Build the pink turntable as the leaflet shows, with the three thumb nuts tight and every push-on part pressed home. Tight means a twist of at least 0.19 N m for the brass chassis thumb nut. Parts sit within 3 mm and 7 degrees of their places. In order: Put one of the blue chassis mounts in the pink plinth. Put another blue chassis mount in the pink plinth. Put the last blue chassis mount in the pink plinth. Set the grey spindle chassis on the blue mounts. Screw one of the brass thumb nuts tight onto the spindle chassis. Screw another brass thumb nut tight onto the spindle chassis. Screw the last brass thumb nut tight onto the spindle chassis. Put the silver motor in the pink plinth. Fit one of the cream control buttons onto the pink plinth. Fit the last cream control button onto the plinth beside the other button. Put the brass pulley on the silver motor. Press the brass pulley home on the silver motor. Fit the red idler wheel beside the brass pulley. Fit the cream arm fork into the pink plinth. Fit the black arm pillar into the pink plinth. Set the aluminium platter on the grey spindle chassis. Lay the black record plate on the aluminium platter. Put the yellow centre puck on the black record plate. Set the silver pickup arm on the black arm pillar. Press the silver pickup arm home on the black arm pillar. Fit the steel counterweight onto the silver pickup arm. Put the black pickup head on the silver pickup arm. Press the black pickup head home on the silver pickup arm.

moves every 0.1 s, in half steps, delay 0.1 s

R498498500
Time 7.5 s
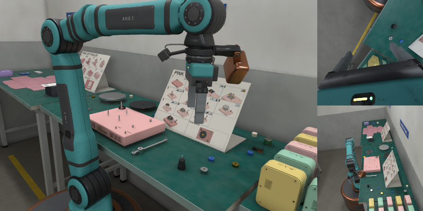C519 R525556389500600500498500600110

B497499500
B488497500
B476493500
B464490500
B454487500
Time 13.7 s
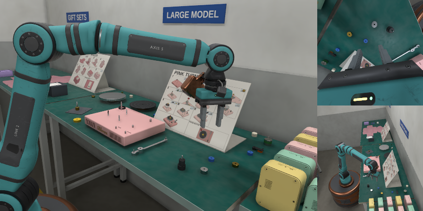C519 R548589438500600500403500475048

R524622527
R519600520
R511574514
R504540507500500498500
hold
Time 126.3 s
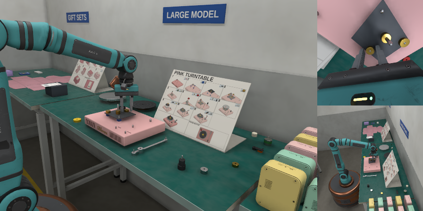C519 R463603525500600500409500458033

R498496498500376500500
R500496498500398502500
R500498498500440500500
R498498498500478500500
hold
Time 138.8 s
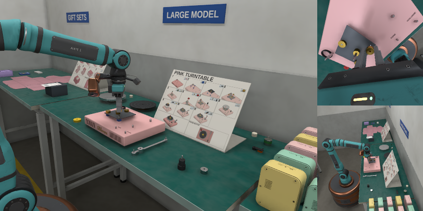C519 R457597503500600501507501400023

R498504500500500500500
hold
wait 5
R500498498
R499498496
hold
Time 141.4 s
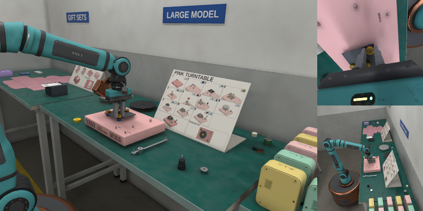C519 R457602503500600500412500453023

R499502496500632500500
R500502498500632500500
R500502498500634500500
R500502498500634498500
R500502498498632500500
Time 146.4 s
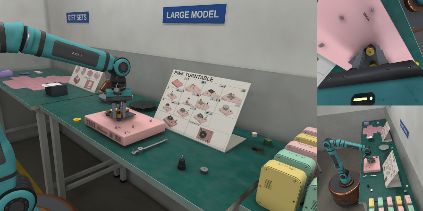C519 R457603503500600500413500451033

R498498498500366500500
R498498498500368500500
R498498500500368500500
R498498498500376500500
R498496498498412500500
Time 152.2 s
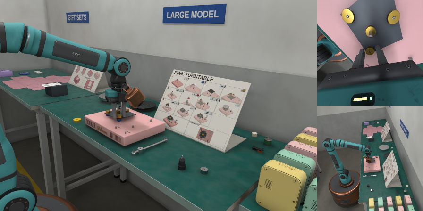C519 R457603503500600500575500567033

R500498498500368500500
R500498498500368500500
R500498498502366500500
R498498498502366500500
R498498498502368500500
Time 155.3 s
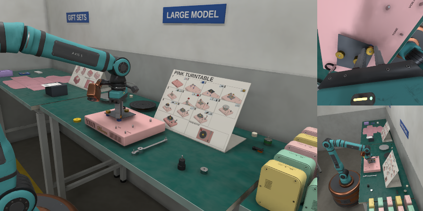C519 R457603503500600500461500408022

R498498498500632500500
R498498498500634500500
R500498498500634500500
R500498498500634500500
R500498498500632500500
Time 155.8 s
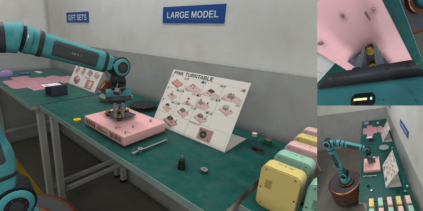C519 R457603503500600500401500487022

R498498498500632500500
R498498498500632500500
R498498498500634500500
R500498498500634500500
R500498498500632500500
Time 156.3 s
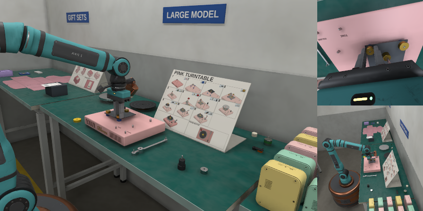C519 R457603503500600500439500579022

R500498498500632500500
R500498498500632500500
R500498498500634500500
R500498498500634500500
R500498498500634500500
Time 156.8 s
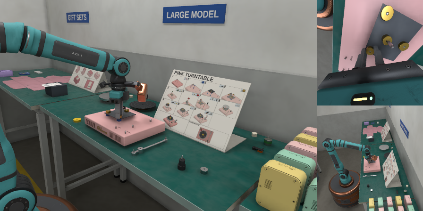C519 R457603503500600500538500593022

R500498498500632500500
R500498498500632500500
R500498498500632500500
R500496498500634500500
R500496498500634500500
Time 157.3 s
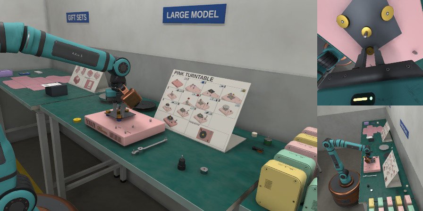C519 R457603503500600500599500514022

R500496498500626500500
R500496498498586500500
R500496498498542500500
hold
hold
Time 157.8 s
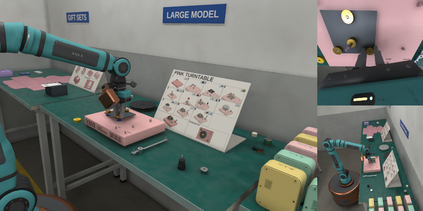C519 R457603503500600500585500447022

hold
R500496498500498500511
hold
R498498498
hold
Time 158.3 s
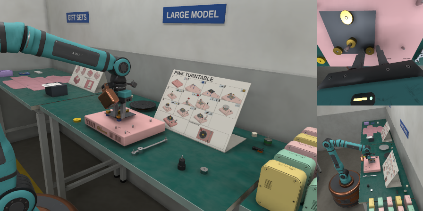C519 R457603503500600500585500447033

R498498498500476500500
R498498498500432500500
R498498498500392500500
R498498498502372500500
R500498498502366500500
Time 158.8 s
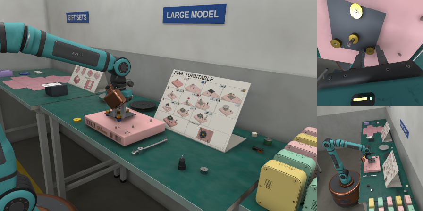C519 R457603503499600500599501489033

R500498498502366500500
R498498500500366498500
R498498500500368498500
R498496498500368500500
R498496498502368500500
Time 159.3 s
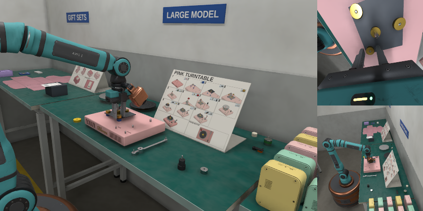C519 R457603503500600499559500580033

R498498498502368500500
R498498498502366500500
R500498498500366500500
R500498498500366500500
R500498498500368500500
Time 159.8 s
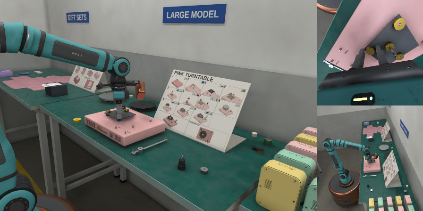C519 R457603503500600500460500592033

R498498498500368500500
R498498500500368502500
R498498500500368502500
R500498500500368502500
R498498498502366500500
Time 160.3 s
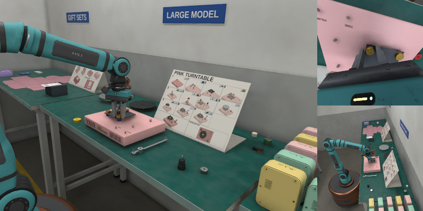C519 R457603503500600500401500512033

R498498498500366500500
R498498498500368500500
R500498498500368500500
R500498498500368502500
R498496498500366500500
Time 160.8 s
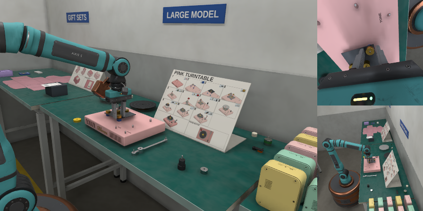C519 R457603503500600500440501420033

R498498500498366500500
R498498498500392500500
R498498498498438500500
R498498498500476500500
hold
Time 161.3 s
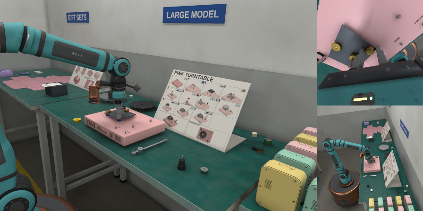C519 R457603503500600500515500401033

R500498500500500500467
hold
hold
hold
R500498498500526500500
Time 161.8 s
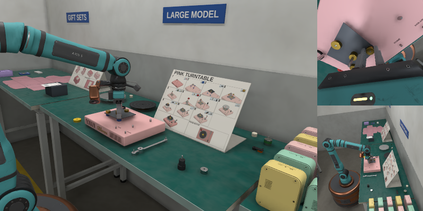C519 R457603503500600500516500401023

R500498498500570500500
R500498498500610500500
R500498498500628500500
R500498498500634500500
R500498498500634500500
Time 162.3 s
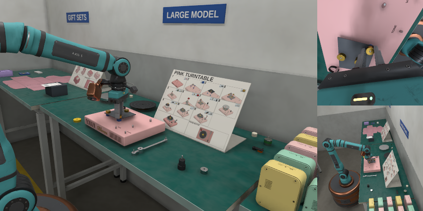C519 R457603503500600500453500412023

R500496498500636500500
R500496498498634500500
R500496498498634500500
R500496498500634500500
R500496498500636498500
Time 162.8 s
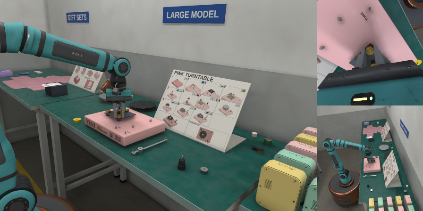C519 R457603503500600500400500496023

R500496498500636498500
R500496498500634498500
R500496498500634498500
R500496498500632498500
R498496498500634500500
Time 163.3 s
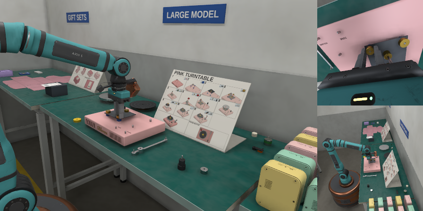C519 R457603503500600500439500579023

R498496498500632500500
R498496498498632500500
R498496498498632500500
R498496498498634500500
R498496498498634500500
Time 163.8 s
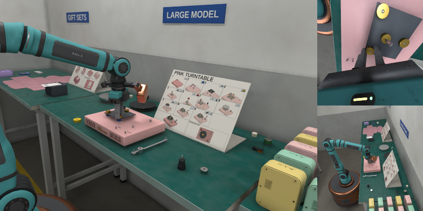C519 R457603503500600501547500588023

R498496498498634500500
R498496498498632500500
R498496498498632500500
R498496498498632500500
R498496498500634500500
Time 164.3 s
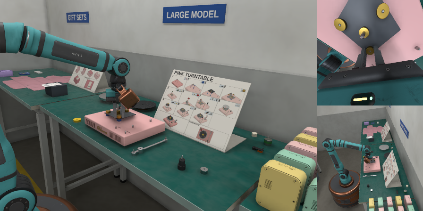C519 R457603503500600500600500504023

R500496498500608500500
R500496498500564500500
hold
hold
hold
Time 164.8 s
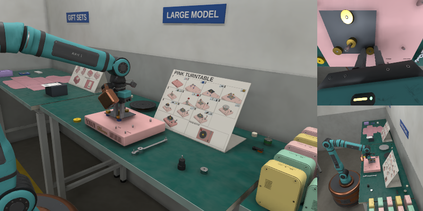C519 R457603503500600500585500447023

R498496498500500500510
hold
hold
hold
R500498498500492500500
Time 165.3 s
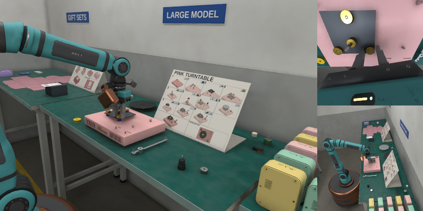C519 R457603503500600500585500447033

R500498498500456500500
R500498500500416500500
R498498500500386500500
R498498500500378500500
R498498498500376500500
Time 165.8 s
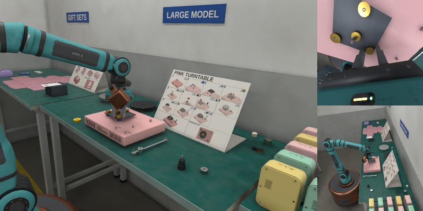C519 R457603503500600500600500505033

R498498498500376500500
R498498498500376500500
R498498498502376500500
R498498498502376500500
R500498498502376500500
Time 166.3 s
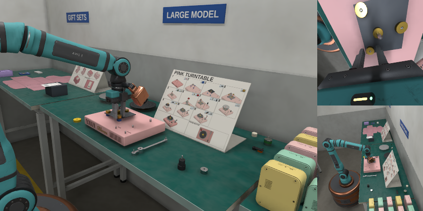C519 R457603503500600500552500586033

R500498498500376500500
R500498498500376500500
R498496498500376500500
R498496498502376500500
R498498500502376500500
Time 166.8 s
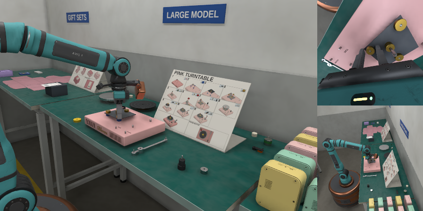C519 R457603503500600500458500591033

R498498500502378500500
R498498498500378500500
R498498498500376500500
R498498498500376500500
R500498498500376502500
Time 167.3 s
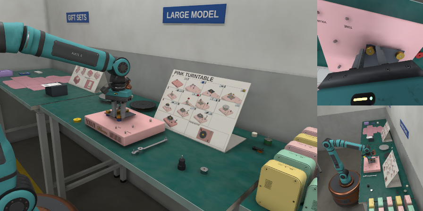C519 R457603503501600500401500516033

R500498498500376502500
R500498498500376500500
R498498500500376500500
R498498498500384500500
R498498500500420500500
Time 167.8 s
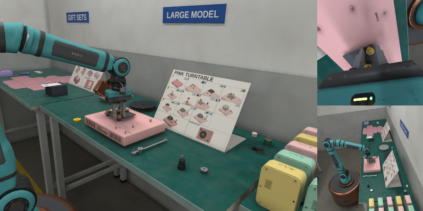C519 R457603503500600500430500428033

R498498498500460500500
hold
R498498498498500500467
hold
hold
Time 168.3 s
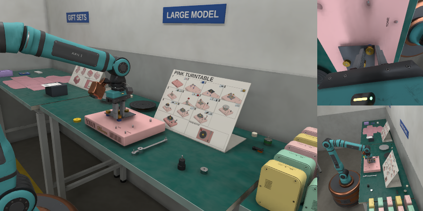C519 R457603503500600500444500417023

hold
R500498498500508500500
R500498498500544500500
R500498498500584500500
R500498498500612500500
R498498498500622500500
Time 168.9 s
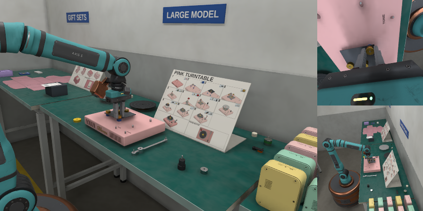C519 R457603503500600500420500439023

R498498498500624500500
R498498498500626500500
R500496498500624500500
R500496498500624500500
R500496498500624500500
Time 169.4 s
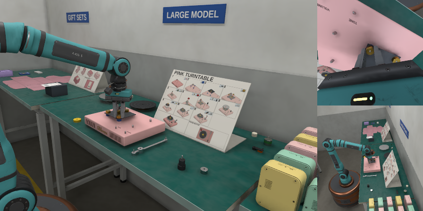C519 R457603503500600500405500532023

R500496498500624500500
R500496498500624500500
R500496498500624500500
R500496498500624498500
R500496498500624498500
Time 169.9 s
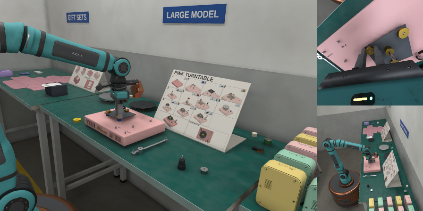C519 R457603503500600500473500596023

R500496498500622500500
R500496498498622500500
R500496498498624500500
R500496498498624498500
R500496498498624498500
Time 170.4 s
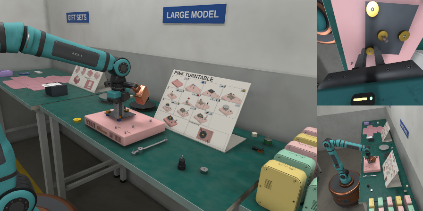C519 R457603503500600501564500577023

R500496498498624500500
R498496498500624500500
R498496498500624500500
R498496500500626500500
R498496500500620500500
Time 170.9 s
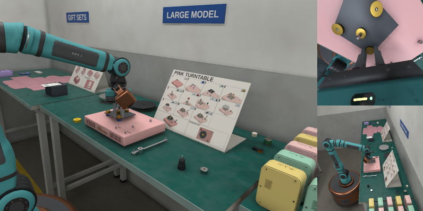C519 R457603503500600500600500492023

R500496500500584500500
R500498498
hold
R500498498500504500500
hold
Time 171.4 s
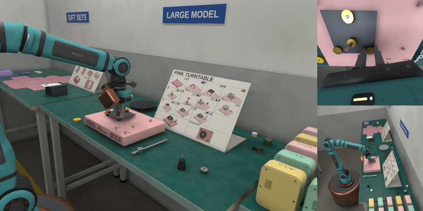C519 R457603503500600500586500449022

R500498498500504500514
hold
hold
hold
R498496498
R498484498
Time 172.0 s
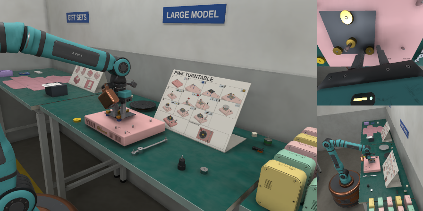C519 R457603503500600500585500447036

R502468498500496500522
R518442490498486500500
R543424480496472501500
R579416467493450504500
R607422454489432504500
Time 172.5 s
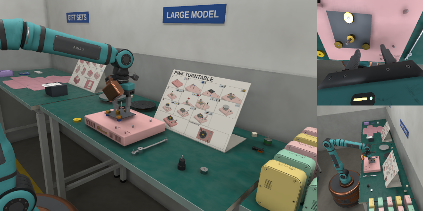C519 R464590500499600498592500461058

R629434445486420503500
R638448439484414499500
R644460438485410497500
R648468437485408495500
R652476438484408493500
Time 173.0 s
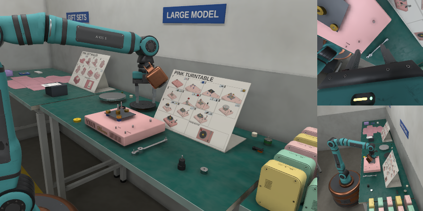C519 R495579487503599488596500526058

R653480440486408491500
R655484440487408488500
R655486442489406486500
R656488444490406484500
R656490448492406483500
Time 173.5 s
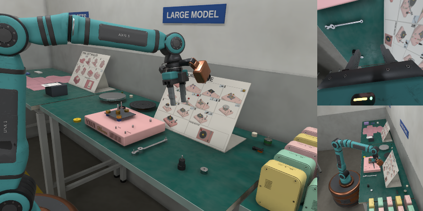C519 R529576474520597487555500584058

R657492452494408483500
R658494453496408482500
R657498458498408482500
R657500462502408481500
R657504468504408483500
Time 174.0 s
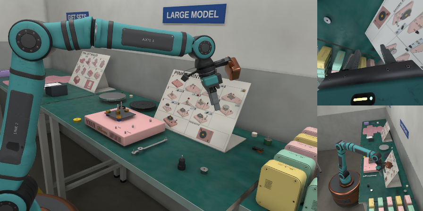C519 R564575464535593505486500599058

R656508474507412484500
R646514485507418486500
R634518494508424488500
R617520501507434492500
R606524506507440494500
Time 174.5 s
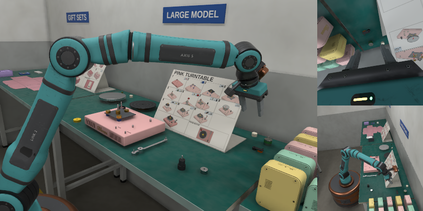C519 R596578460532589531430500571058

R595528514505444495500
R591534521505446497500
R583540533503446497500
R576548541500446500500
R557556553498446500500
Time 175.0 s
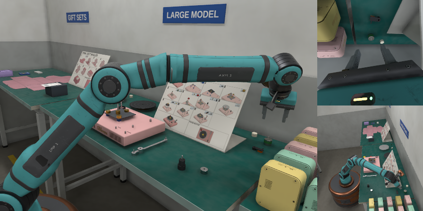C519 R617586464517588545406501535058

R538562563494448501500
R515568570492454502500
R503568569490462502500
R493564555490474502500
R493556534494484501500
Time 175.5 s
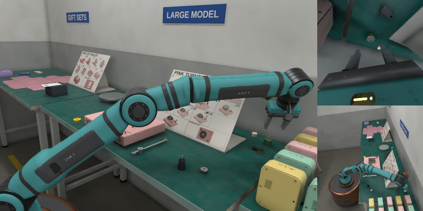C519 R622601478501591542400500502058

R493536516
R497518505
hold
hold
R498498498
hold
